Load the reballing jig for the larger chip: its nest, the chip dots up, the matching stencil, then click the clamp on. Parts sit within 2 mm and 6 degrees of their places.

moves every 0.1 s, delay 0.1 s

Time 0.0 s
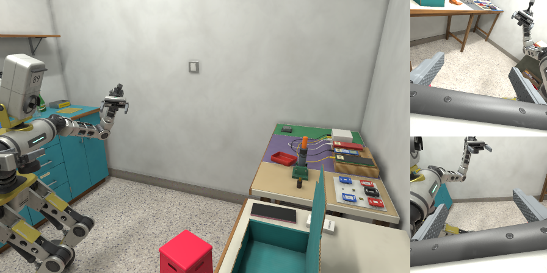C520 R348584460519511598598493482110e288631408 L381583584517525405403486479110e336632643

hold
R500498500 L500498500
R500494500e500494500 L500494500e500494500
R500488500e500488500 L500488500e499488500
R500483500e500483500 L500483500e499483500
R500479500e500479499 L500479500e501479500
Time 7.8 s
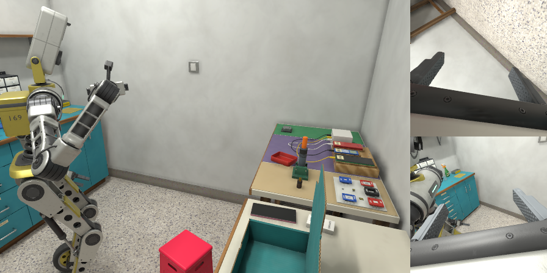C520 R408538513464511593593493537110e381585434 L306711623577551540436564542110e250613594

B533503583
B533502582
B532502580
B532502578
B531502576
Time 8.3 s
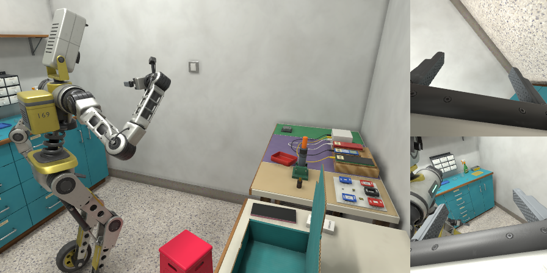C520 R426539554437511577577493564110e424585471 L295711628561551561426564520110e250613583

B529502573
B527502568
B525502563
B523502558
B520501552
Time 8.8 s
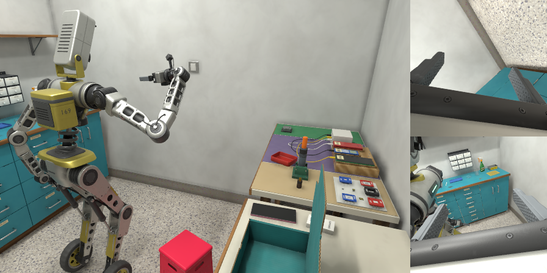C520 R430538592419511558558493581110e451585513 L285711629543551575423564500110e253613574

B518500545
L501500500 B515500537
R501500499 B512501530
B509501523
B506500515
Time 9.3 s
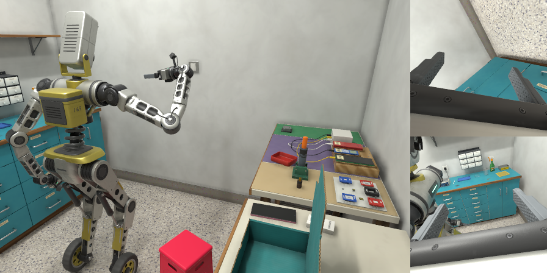C520 R428538613412511545545493589110e461585540 L279712629531551580424564489110e256613569

R500500499 L500500501500501500500 B503499507
B503500500
L500500500 B506500494
B510500488
B516500483
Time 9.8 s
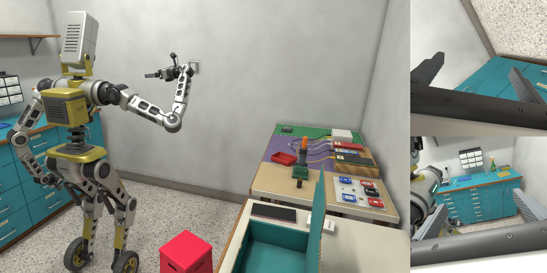C520 R428538616411511545544493589110e462586545 L279712631531551580424564489110e257613570

B522500477
B527499472
R501500500 B531499466
B535499461
B540498456
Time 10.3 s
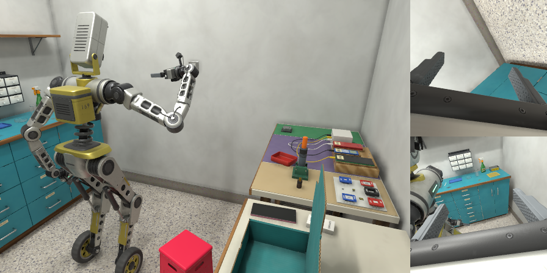C520 R438538619417511554553493584110e464586545 L291712650539551577423564497110e262613589

B544498452
L501500501 B548498448
B552497443
B556497439
B559496436
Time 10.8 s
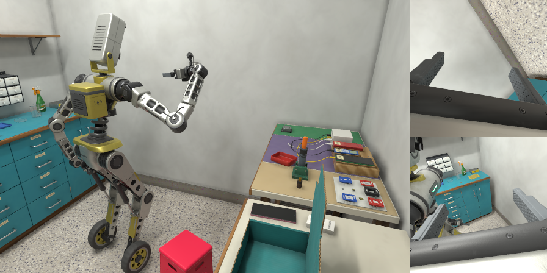C520 R457538622429511569569493572110e467586545 L319712681554551567424564512110e277613626

B562496433
B565496429
B567496426
B569495425
B570495423
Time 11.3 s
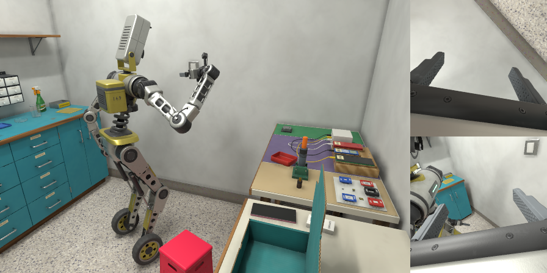C520 R482538621450511586586493551110e472586543 L365712714570551551430564532110e309613671

R501501499 B572495421
B573494420
B574494420
R500500499 B574494419
B574495419
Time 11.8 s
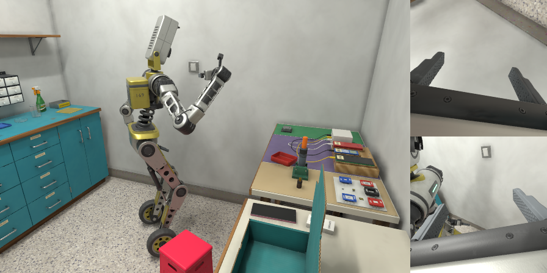C520 R510539611478511597597493523110e476586540 L425712735582551528443564551110e359613711

B573495419
B573495420
B572495422
B570495424
B568495425
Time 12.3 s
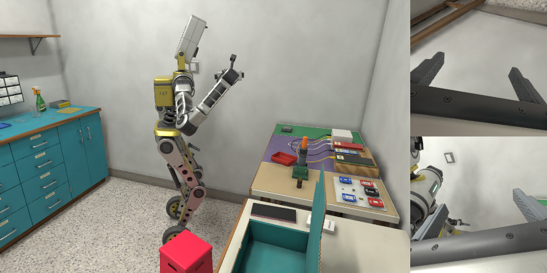C520 R533538593508511599600493493110e480586536 L490712737586551502461564566110e419613734

B566495427
B564496430
R500500500 B561496434
B558497437
B554497441
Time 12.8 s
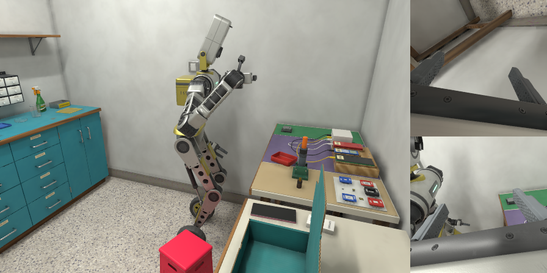C520 R548538573534511594594493467110e482586531 L544712722584551479480564574110e477613738

R500500500 B550497445
B547498449
B543498453
B539499458
B534499463
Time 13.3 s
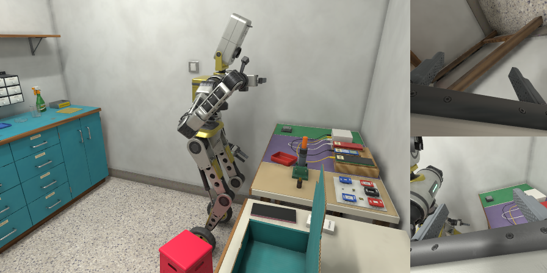C520 R555538555551511585586493449110e482586527 L581712703578551463495564577110e520613731

B529499468
R500500501 B524499473
B519500479
L499500501 B514500484
B509500490
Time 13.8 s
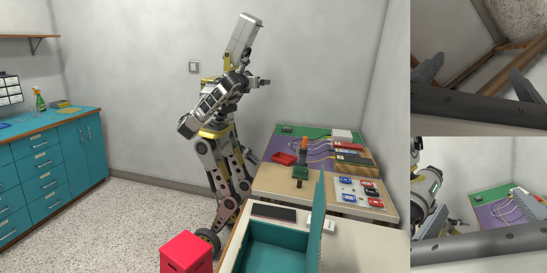C520 R558539545560511579580493440110e482586525 L599712689574551455503564577110e543613723

R500500500 B504500496
B501500503
B500500513
B500500525
R501500500 B501500536
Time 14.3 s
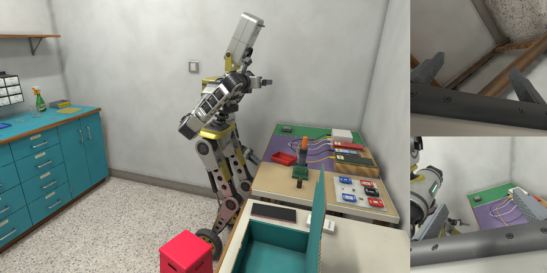C520 R560538545559511580581493442110e484586524 L599712690574551456502564577110e545613721

B501500546
L500500500 B501500554
B501500562
L499500501500499500500 B501500569
R501500500 B500500574
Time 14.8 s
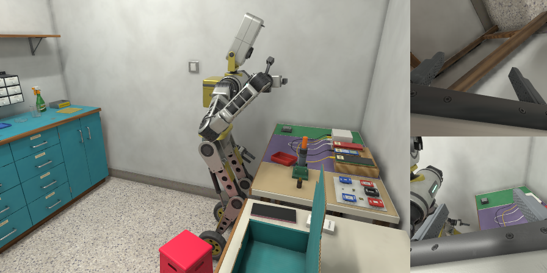C520 R579538552542511590591493459110e506585517 L588712702581551472486564576110e530613722

B500500576
B501500578
B501500578
B501500577
B500500573
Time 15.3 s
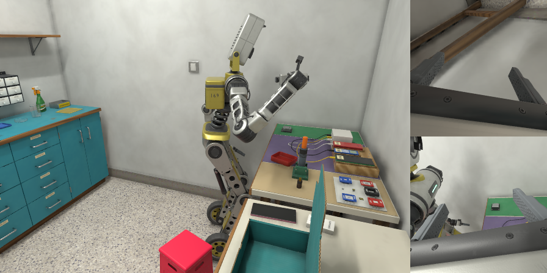C520 R603539570514511598599493487110e542585514 L568712716586551497465564568110e506613718

B500500568
B501500562
B501500555
R500500500 L501500500 B500500546
B500500535
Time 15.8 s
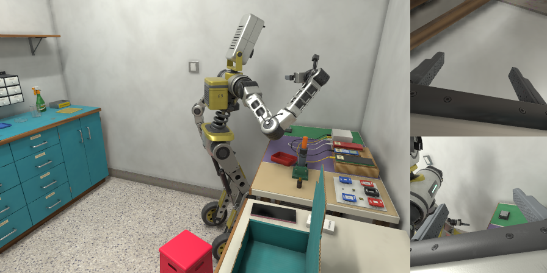C520 R618539589490511599599493511110e574585521 L549712722584551518449564558110e488613709

B500500524
R500500499 B500500514
L501500500500501500500
hold
hold
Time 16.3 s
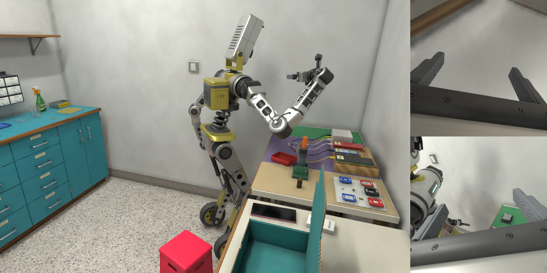C520 R620538594484511598598493517110e583585525 L544712723583551522446564555110e482613705

hold
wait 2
R502501501499500501500
R505502503498501502500
R509503505497502503500e505496500
R511504507496503504500e507496501
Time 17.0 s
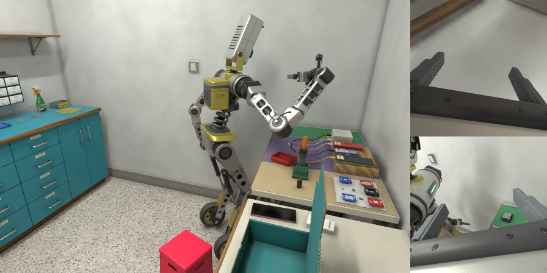C520 R622539595485513598599495516110e583584524 L544712723583551522446564555110e483613706

R514506508495503505500e507493500
R516508508494504506500e507490499
R519510509493505507500e507489498
R521511509492507508500e507487498
R524513508491508508500e507486498
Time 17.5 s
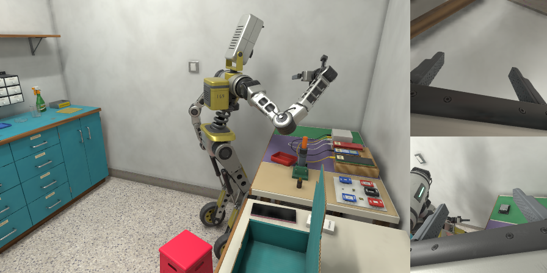C520 R631543599490522597599508509110e587580524 L544712723583551522446564555110e482613706

R526516507490509508500e507484498
R528518505489511508500e506483498
R530520501488513508500e505482498
R531522496487515508500e502482497
R532524491487517508500e501480497
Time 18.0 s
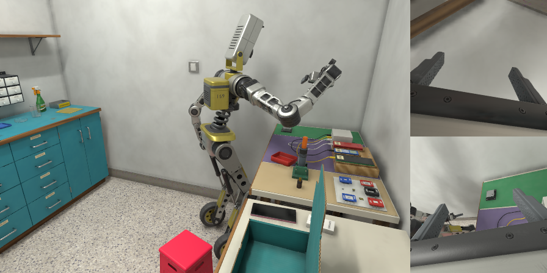C520 R646553602504541591596523485110e590571523 L544712723583551522446564555110e482613706

R532525484487518508500e498480496
R533525477488520507500e495479495
R532526470487521507500e494479494
R530526462487522506500e491481495
R528525455488524505500e488483495
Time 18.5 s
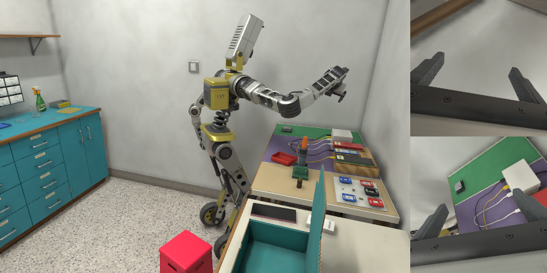C520 R663567590527564572580527447110e589560521 L544712723583551522446564555110e483613706

R525526448489525505500e486483495
R520524442489525504500e485485495 Le499499500
R515522438490525504500e483488495
R511523428490527503500e480489494
R504523428491525503500e480494494
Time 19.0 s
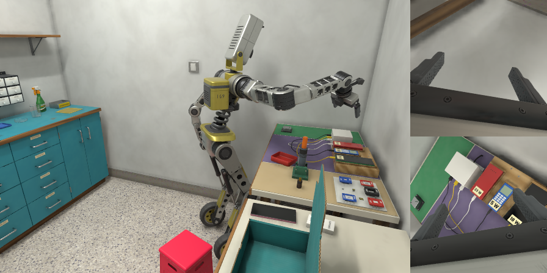C520 R675580559547578540544519412110e582552518 L544712723583551522446564555110e482613706

R499521432493524503500e482495496
R494521434493523502500e481497496
R488522437494521502500e480500496
R485520441495520502500e481501497
R482521445496519502500e483501498
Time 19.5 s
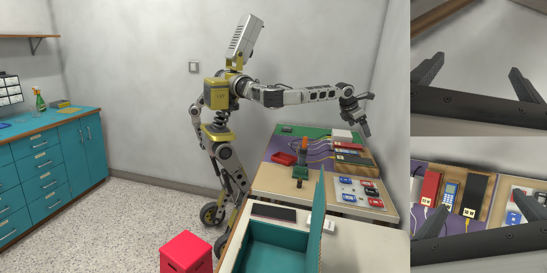C520 R672591523555583509503508400110e571550516 L544711723583551522446564555110e483613706

R480521450496517502500e484504498
R479519456497515502500e485506498
R481518463498513502500e488505499
R482518468498511502500e488503500
R483516474498509501500e491504499
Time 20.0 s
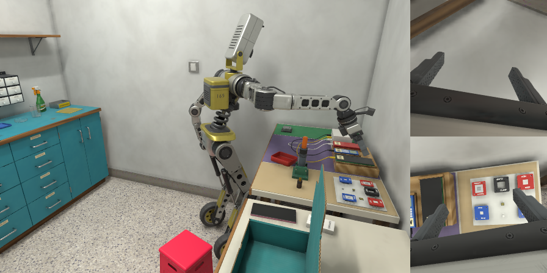C520 R661602499551585488474503404110e562552515 L544712723583551522446564555110e483613706

R485512479498507501500e490504500
R489509485499506501500e494503500
R492508490500504501500e496503500
R495504494500502501500
hold
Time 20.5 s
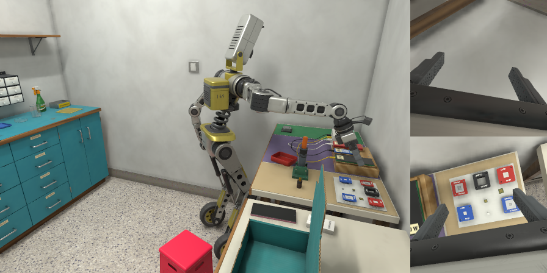C520 R655607490548586481463500407110e558554515 L544712723583551522446564555110e482613706

hold
hold
R503508493500500499493
R507516485499500499480
R510524479
R512529474500499499486
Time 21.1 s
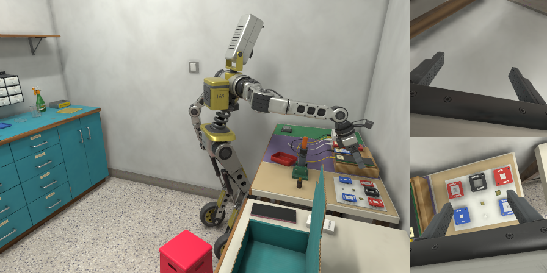C520 R656611486548585481463500407090e560554515 L544712723583551522446564555110e482613706

R512532471
R513533470499500499489
R512530472499500498500
R510526475499500499494
R508520479499500499500
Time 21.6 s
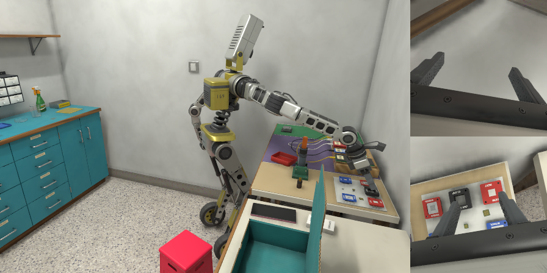C520 R663628471550585481464500407065e577557517 L544712723583551522446564555110e482613706

R507515484
R504509491
hold
hold
R500500500
